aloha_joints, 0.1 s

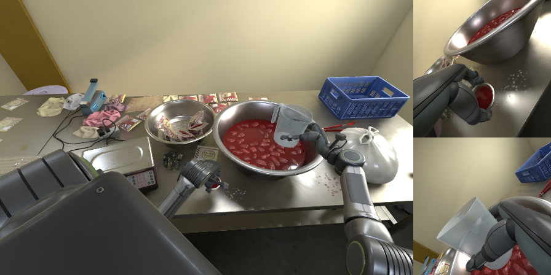R joints 54 -9 37 80 -42 -1, 799 200 300, -17 96 -21, 98 17 0, 106, tips 18 -10 148, 25 115 149, 5 113 149, -15 112 145, -33 107 130. L joints -5 10 124 -5 -85 23, 481 348 105, 1 0 -100, -93 -37 -1, 54, tips 17 -19 148, 29 -91 149, 8 -91 149, -12 -51 66, -26 -50 60. Torso joints 877. Camera 118 56 830, 54 48 -69, 66 -75 0
[-0.087, 0.170, 2.168, -0.083, -1.475, 0.402, 0.47, 0.017, -0.019, 0.148, 0.029, -0.091, 0.149, 0.008, -0.091, 0.149, -0.012, -0.051, 0.066, -0.026, -0.050, 0.060, 0.934, -0.149, 0.654, 1.395, -0.737, -0.012, 0.93, 0.018, -0.010, 0.148, 0.025, 0.115, 0.149, 0.005, 0.113, 0.149, -0.015, 0.112, 0.145, -0.033, 0.107, 0.130, 0.877]

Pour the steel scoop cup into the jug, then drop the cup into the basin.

[0.003, 0.359, 2.280, 0.177, -1.636, 0.380, 0.34, 0.019, -0.039, 0.145, 0.027, -0.082, 0.148, 0.008, -0.082, 0.147, -0.013, -0.052, 0.066, -0.026, -0.050, 0.060, 0.934, -0.149, 0.654, 1.395, -0.737, -0.012, 0.79, 0.015, 0.017, 0.152, 0.025, 0.096, 0.150, 0.005, 0.099, 0.149, -0.015, 0.106, 0.145, -0.033, 0.106, 0.130, 0.877]
